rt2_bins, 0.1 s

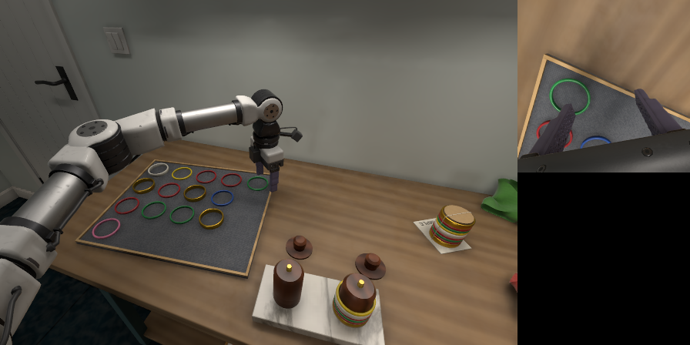R 841 -146 72, 0 0 -100, -70 -71 0, 78. Base. Camera 285 -335 538, 75 29 -60, 34 -94 -2

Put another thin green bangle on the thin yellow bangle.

0 135 136 125 128 129 127 73 128 128 128
